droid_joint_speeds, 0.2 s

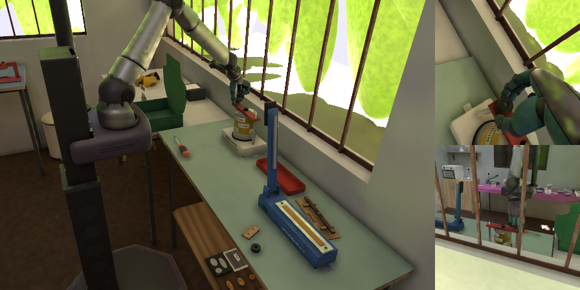R joints -25 44 -13 89 54 19 -59, 632 204 200, -1 -2 -100, 86 51 -2, 32, tips 15 24 124, 24 70 125, 6 70 125, -10 40 66, -21 39 59. Torso joints 775. Base. Camera -116 -1079 803, 40 77 -50, 90 -44 3

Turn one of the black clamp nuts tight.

[0.62, 0.36, 0.49, -0.72, -0.42, 1.37, -1.43, 0.67, 0.000, 0.000, 0.000, 0.000, 0.000, 0.000, 0.000, 0.000, 0.000, 0.000, 0.000, 0.000, 0.000, 0.000, 0.000, 0.000, 0.000, 0.000, 0.00]
